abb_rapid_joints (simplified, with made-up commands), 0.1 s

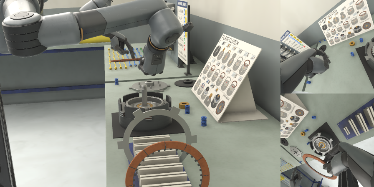R joints -12 76 15 108 127 -89 100, 423 -327 265, -5 100 -7, -1 -7 -100, 0, tips 17 38 122, 24 53 124, 6 52 124, -14 43 56. L joints 91 53 -88 127 -124 86 -69, 423 43 204, 0 0 -100, -97 -23 0, 0, tips 35 -78 95, 30 -110 121, 6 -40 65, -13 -38 59. Torso joints 735. Base. Camera 66 -1381 493, 29 91 -29, 95 -31 -4
T_ROB_R: MoveAbsJ [-11.7,76.4,14.7,107.8,127.1,-89.3,100.5], v10, fine, tool0;
T_ROB_R: g_MoveTo 0.0;
T_ROB_R: Set_thumb [16.7,38.1,122.5];
T_ROB_R: Set_index [24.0,52.6,124.3];
T_ROB_R: Set_middle [5.6,51.8,123.8];
T_ROB_R: Set_ring [-13.6,43.1,56.2];
T_ROB_L: MoveAbsJ [90.9,53.0,-88.2,126.6,-124.1,85.6,-69.5], v10, fine, tool0;
T_ROB_L: g_MoveTo 0.0;
T_ROB_L: Set_thumb [35.5,-77.6,94.8];
T_ROB_L: Set_index [29.5,-109.9,120.7];
T_ROB_L: Set_middle [5.6,-40.3,64.6];
T_ROB_L: Set_ring [-13.0,-37.7,59.0];
Set_torso [734.6];
Set_base [0.0,0.0,0.0];

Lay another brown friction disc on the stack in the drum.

T_ROB_R: MoveAbsJ [-4.0,73.9,4.7,108.2,123.8,-84.4,102.8], v400, fine, tool0;
T_ROB_R: Set_thumb [22.8,74.3,101.7];
T_ROB_R: Set_index [22.0,32.2,113.6];
T_ROB_R: Set_middle [5.6,34.1,112.4];
T_ROB_R: Set_ring [-13.5,43.1,56.3];
T_ROB_L: MoveAbsJ [90.9,53.0,-88.2,126.7,-124.1,85.6,-69.4], v10, fine, tool0;
T_ROB_L: Set_thumb [35.2,-77.3,95.1];
T_ROB_L: Set_index [29.3,-109.9,120.7];
T_ROB_L: Set_middle [5.6,-40.3,64.5];
T_ROB_L: Set_ring [-12.8,-37.7,58.9];
